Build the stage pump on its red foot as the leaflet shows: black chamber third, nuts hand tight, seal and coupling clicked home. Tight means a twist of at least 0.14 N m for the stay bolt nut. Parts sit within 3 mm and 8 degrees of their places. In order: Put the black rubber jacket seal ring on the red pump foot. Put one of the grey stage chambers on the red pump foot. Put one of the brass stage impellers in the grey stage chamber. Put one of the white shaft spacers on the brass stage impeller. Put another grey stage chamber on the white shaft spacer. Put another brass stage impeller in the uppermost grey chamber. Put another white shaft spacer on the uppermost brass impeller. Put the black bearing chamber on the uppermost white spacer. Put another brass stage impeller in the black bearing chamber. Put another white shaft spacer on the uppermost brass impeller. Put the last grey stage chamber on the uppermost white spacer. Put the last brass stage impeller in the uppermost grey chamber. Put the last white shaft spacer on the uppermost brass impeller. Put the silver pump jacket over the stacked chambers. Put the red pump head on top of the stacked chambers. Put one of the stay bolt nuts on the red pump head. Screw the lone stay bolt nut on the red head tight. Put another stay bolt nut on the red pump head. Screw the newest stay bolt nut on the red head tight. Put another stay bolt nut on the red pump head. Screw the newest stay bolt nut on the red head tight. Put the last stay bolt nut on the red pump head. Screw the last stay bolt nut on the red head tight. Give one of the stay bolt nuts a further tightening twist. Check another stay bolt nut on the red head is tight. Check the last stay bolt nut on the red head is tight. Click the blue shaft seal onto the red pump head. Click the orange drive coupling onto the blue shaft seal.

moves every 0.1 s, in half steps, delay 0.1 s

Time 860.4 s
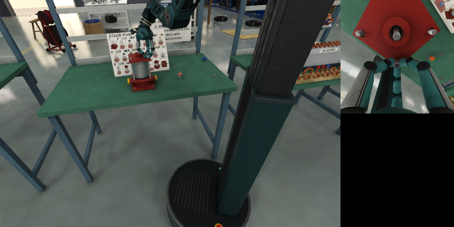C537 R466580504504600500595497532012t500486653i512507652m487507653e509526450

R502500500502614500500m516492491
R502500500500610500500m516492491
R502500502500590500500m516493491
R502498502502566500500m516493491
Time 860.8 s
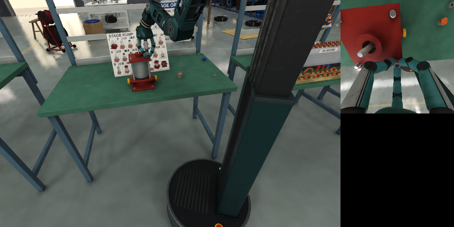C537 R466580504503600497587496452012t500486653i512507652m487507653e511534440

R500498502502536500500m516493491
Ri488494493m516493491
Ri488494493m516493491
Ri488494493m516493491
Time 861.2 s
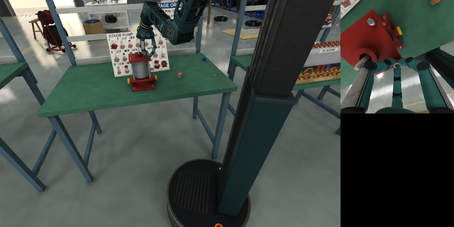C537 R466580504501600497568497427012t500486652i512507652m487507653e510535437

Rt500509496i491496496m512495494
R500498502500496500500t500503499i497499499m504498498
R500498502500494500500t500499500i501500500m499500500
R500498502500492500500t500499500
R500500500498486500500t500498499i501501499m499500499
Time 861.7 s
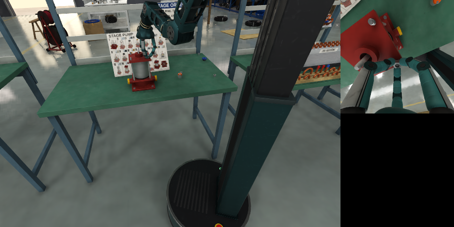C537 R466580505501600498569497428014t500485653i513507652m486508653e510535437

R500502498498454498500t500497499i502501499m499500499
R500500498500418498500t500494500i505503500m496502499
R500500500500396500500
R498500500498388500500
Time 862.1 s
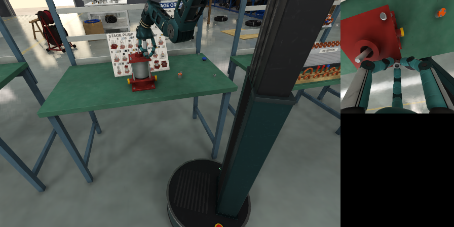C537 R467580505503600498589496454020t500481652i515509651m484509652e510534440

R500500500498386500500
R498500500500386502500
R500500500500386502500i501501500
R498498500498384500500
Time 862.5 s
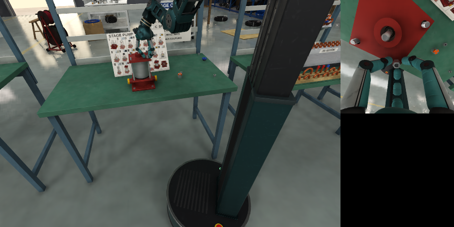C537 R467580505504600501594496534027t500478653i518511652m481511652e508526450

R498498500498386500500
R498498500500392500500
R500498498500432500500
R499498496498474500500
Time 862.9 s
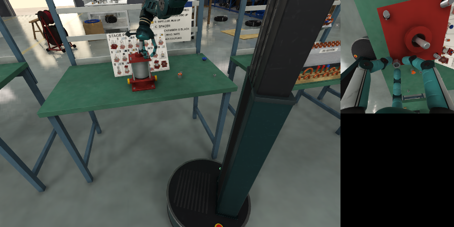C537 R466580505502600503540496592028t500478653i519511652m481511652e501511461

hold
hold
Rt500503500i498499500m502499500
R500500502t500505500i497498500m504498500
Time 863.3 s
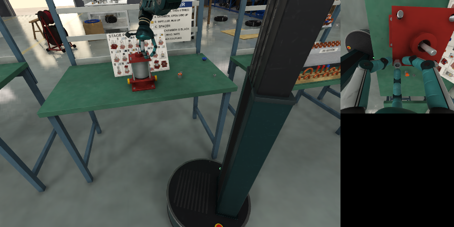C537 R466580504502600503529497596028t500478653i519511652m481511652e500508462

Rt500505500i497498500
Rt500505500i496498500m504498500
Rt500505500i496498500m504498500
Rt500500499i496498500m504498500
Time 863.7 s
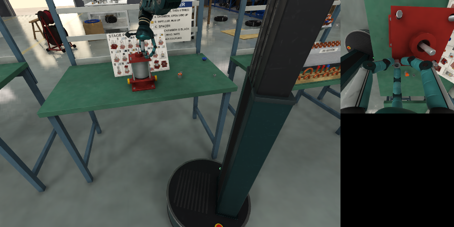C537 R466580504502600503529497596019t500484653i516509652m484509652e500507462

Rt500499499i496498500m502499500
Ri498499500m500500499
Rt500506498i496497497m506497497
Rt500510497i492495495m510494495
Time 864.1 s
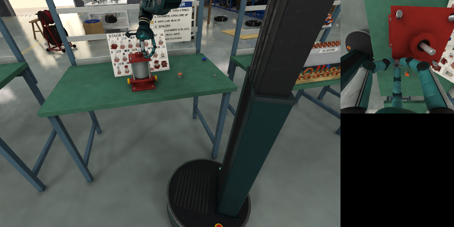C537 R466580504502600503529497596015t500483652i513507653m486508652e500507462

Ri491495495m510494495
R500500500502502500500
R500500500502506500500t500508496
R500500500500524500500
R500500502500546500500
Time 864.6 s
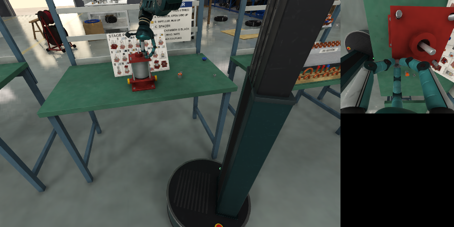C537 R466580504502600503531496595012t500486653i512507652m487507652e500509461

R500500502500576500500
R500500502500600500500t500509496m511494495
R502500502500612500500t500510496i490495495m512494494
R502500502502616502500t500511495i489494494m514493493
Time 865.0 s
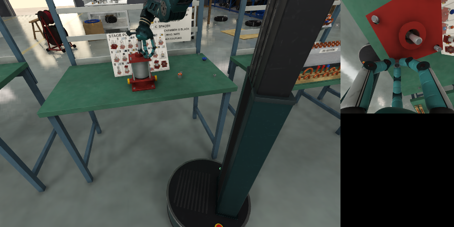C537 R466580504504600502573496568012t500486652i512507652m487508652e505519456

R502500502502616502500t500512494i488494493m514493492
R502500500500614500500m514493492
R500502500500614500500m514493492
R500500502502612500500m514493492
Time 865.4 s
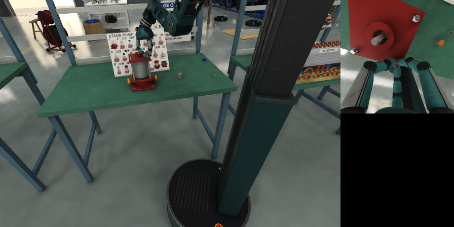C537 R466580504503600498600496491012t500486652i512507652m487507652e510531445

R502500502502592500500
R500500502502566500500
R500500502500536500500
hold
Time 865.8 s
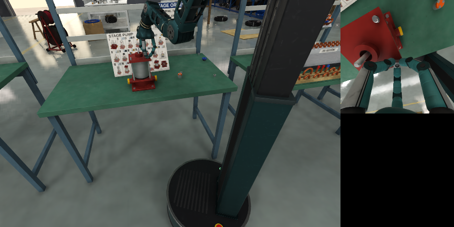C537 R466580504502600497572497431012t500486652i512507652m487507652e510535438

hold
Ri488494494m514493493
Rt500508496i491496495m511495494
R500500502500496500500t500503499i497499499m504498499
R500500502500492500500t500499500i501500500m499500500
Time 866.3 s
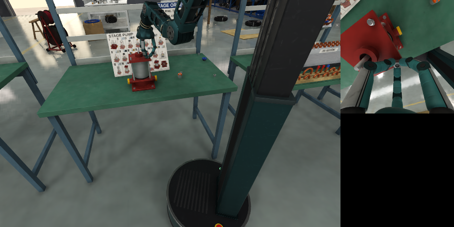C537 R466580505501600497568497427012t500486652i512507652m487508652e510535437

R502500502500490500500t500499500
R500500500500486498500t500498499i501501499m499501499
R500502498498454498500t500498500i502501500m499501499
R498502498498418500500t500494500i505503500m497502499
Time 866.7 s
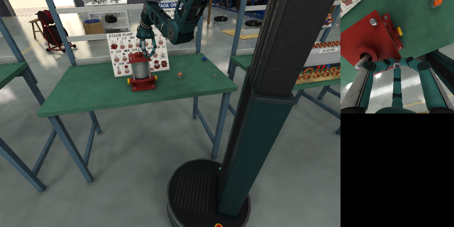C537 R467580505502600498572497431016t500484652i513508652m484509653e510535438

R500500500498398500500
R500498500500390500500
R500498500500386502500i502501500
R498500500500384502500
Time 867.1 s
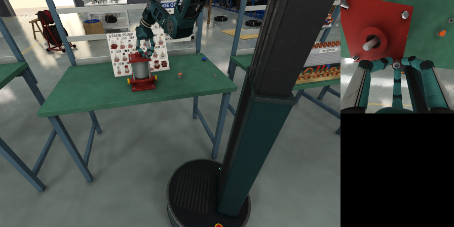C537 R467580505504600499600496492025t500479652i518510652m482511652e510531445

R498500500500384500500i501501500
R498500500500386500500
R498498500498386500500
R498498500498394500500
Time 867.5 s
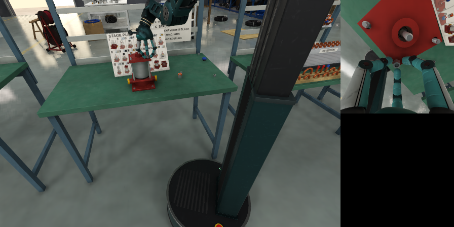C537 R466580505503600503572496569027t500478652i519511652m481511652e506520455

R498498498498432500500
R501500496500474500500
hold
R500498500500500500500
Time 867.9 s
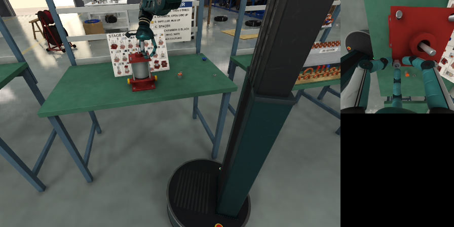C537 R466580504502600503529497596027t500478652i519511652m481511652e500508462

hold
hold
Rt500502500i499499500m502499500
R500502500t500504500i497498500m503498500
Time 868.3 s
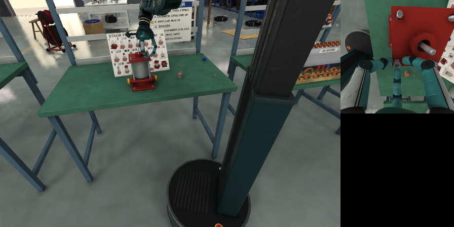C537 R466580504501600503529497596027t500478652i519511652m481511652e500508462

Rt500504500m503498500
Rt500504500i497498500m504498500
Rt500504500i497498500m504498500
Rt500504500m504498500
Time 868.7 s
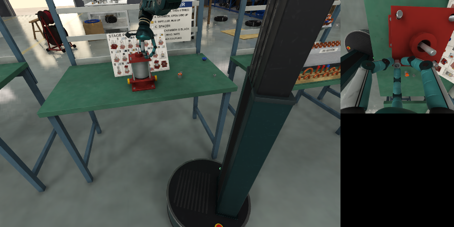C537 R466580504502600503529497596019t500483652i516509652m485509652e500508462

Rt500499500i497498500m501499500
Rt500499500i497498501m499500500
Ri497498501
Rt500503499i498499499m503498499
Rt500506497i494497496m508495496
Rt500507497i493496495m510494495
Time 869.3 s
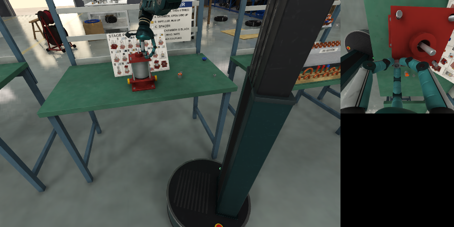C537 R466580504501600503529497596015t500484652i512507653m486508653e500508462

Rt500508497i492495495m510494495
R500500500500502500500t500507497
R500498500500508500500
R500498500500524500500
R500500500500546500500t500507497m510494495
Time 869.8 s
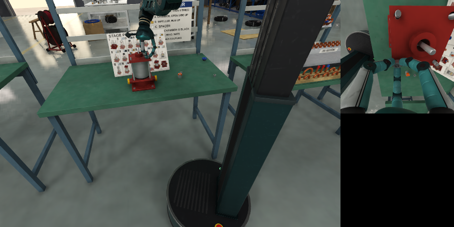C537 R466580504502600503533497594013t500485652i512507652m487507652e500508462

R500500502500576500500i491495495
R500500502502600500500
R500500500502612500500t500508496m511494494
R502500500500614500500t500509495i490494494m513493493
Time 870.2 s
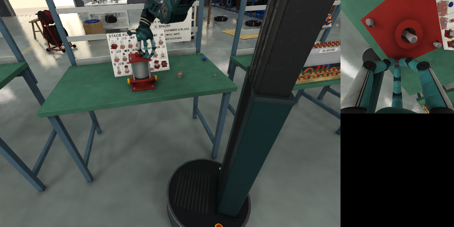C537 R466580505504600502580496560012t500485652i512507652m487507652e505519456

R502500502500614502500t500510495i489493493m514493492
R502500502500614502500
R502500500502616500500i490494494
R500500500502612500500m514493492
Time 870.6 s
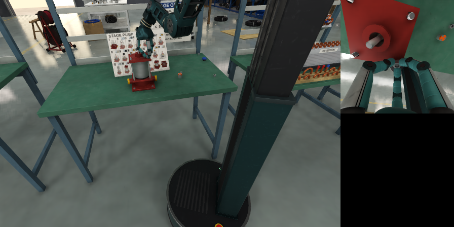C537 R467580505503600498598497481012t500485652i511507651m487507652e510531445

R500498502502592500500
R502498502500566500500
R502498502500536500500
hold
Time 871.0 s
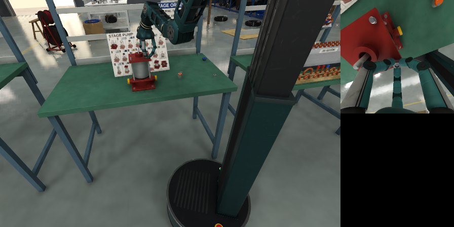C537 R467580504501600497570497428012t500485652i512507651m487507652e510535438

R500498502
hold
Rt500507497i492495496m511495495
R500498502500496500500t500502499i497498499m504498498
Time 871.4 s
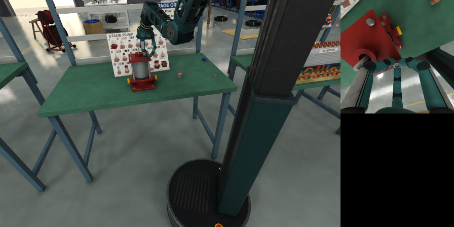C537 R467580504501600497568497427012t500485652i512507651m487507652e510535437

R500498502500492500500t500499500i501500500m499500500
R500498502500492500500t500499500
R500500502500486500500t500498499i501501499m499501499
R500502500498454498500t500497500i502501500m499500499
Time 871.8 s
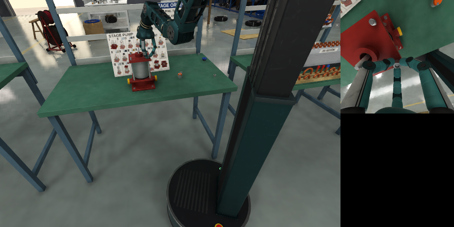C537 R467580505501600498571497430016t500484652i513507652m484509653e510535437

R500500498498418498500t500496500i505503500m497502499
R500500498500396500500t500496501
R498500498500388502500m497502500
R498500500498386500500i502501501m499501501
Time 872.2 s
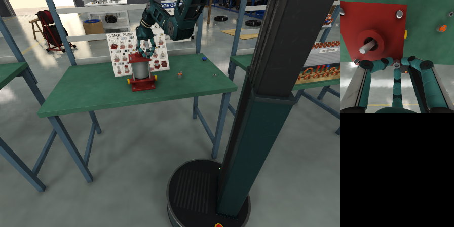C537 R467580505504600499598496482024t500480652i517510652m482511652e511533442

R498500500498386500500t500499500
R500500500500386500500
R500498500500386500500
R498498500498384500500
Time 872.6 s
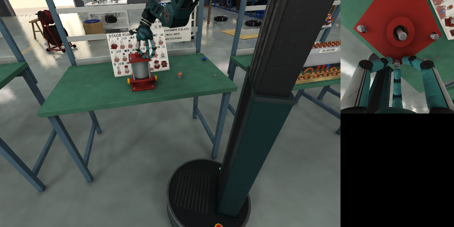C537 R467581505504600502579496561027t500478652i519511653m481511653e507523453

R498498500498392500500
R498498498498432500500
R499498496498474500500
R500500498500496500500
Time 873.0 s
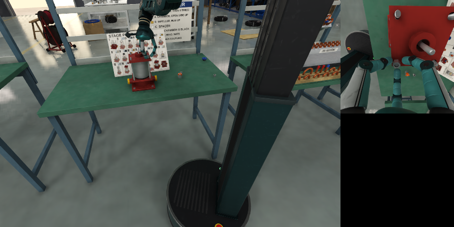C537 R466580504502600503529497596027t500478652i519511653m481511653e500508462

hold
hold
Rt500502500i497498500m503498500
Rt500504500i495497500m505497500
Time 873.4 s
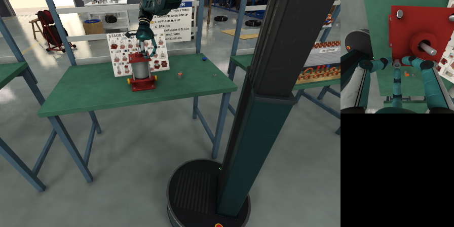C537 R466580504502600503529497596027t500478652i519511653m481511653e500508462

Rt500504501m505497500
Rt500504500i495497499m505497499
Rt500505500i495497500m505497500
Rt500506500m501499500
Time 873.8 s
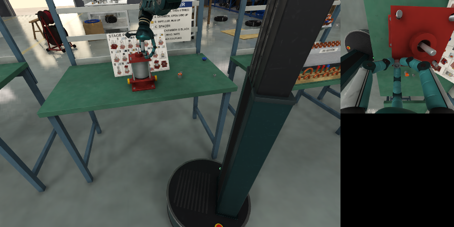C537 R466580504502600503529497596015t500483653i513508652m486508653e500508462

Rt500502499i497498498m504498498
Rt500506496i492495494m509495494
Rt500509494i488493492m514492492
Rm512493493
